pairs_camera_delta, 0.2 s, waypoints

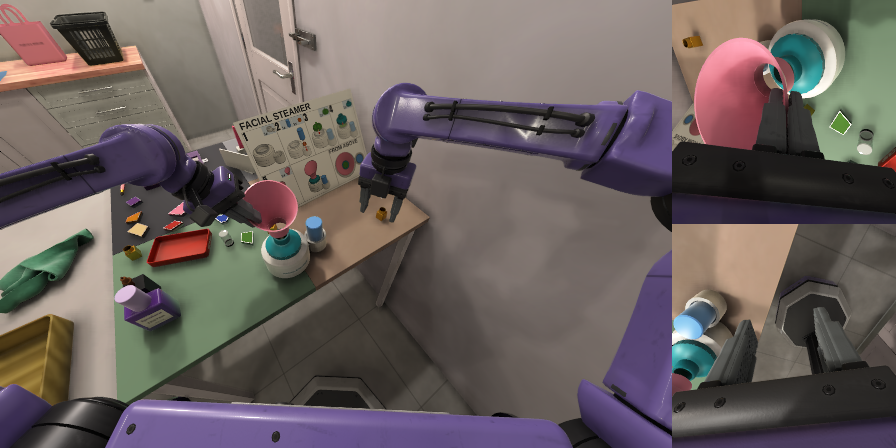R 97 -32 504, 0 64 77, 90 33 -28, 58. L -180 -13 486, 43 41 80, -84 52 18, 6. Base. Camera 568, 0 -64 -77

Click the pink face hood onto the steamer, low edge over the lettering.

R: position x=-1 y=+0 z=+1 rotation rx=-0.2 ry=-0.2 rz=+0.8 grip=+1 | L: position x=+0 y=+5 z=+7 grip=-6 | base forward=+0 left=+0 turn_left=+0.0
